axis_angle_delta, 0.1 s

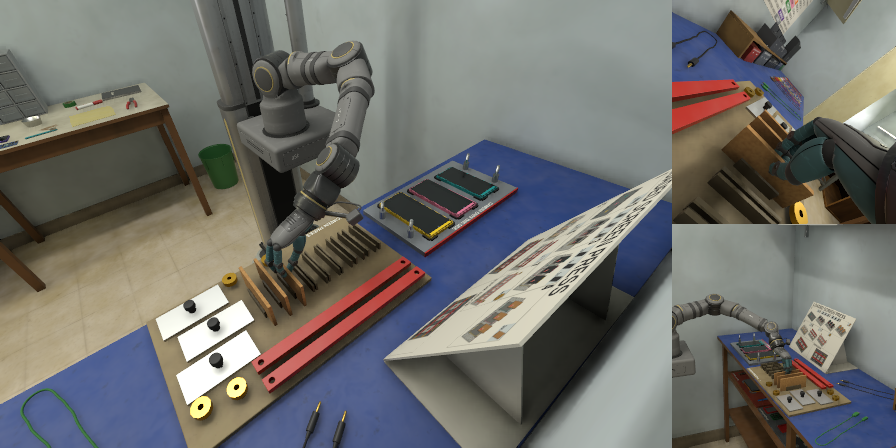R 539 -285 842, 0 -26 -97, 1 -97 26, 2, tips 13 32 105, 20 46 105, 6 46 106. Base. Camera 945 -419 1288, -64 41 -64, 60 80 -9

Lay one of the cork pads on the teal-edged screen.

position: 0.0 0.0 1.3; gripper: 0.0; thumb: 0.1 1.2 -0.4; index: -0.1 -0.5 -0.2; middle: -0.1 -0.6 -0.3
base: 0.0 0.0 0.0
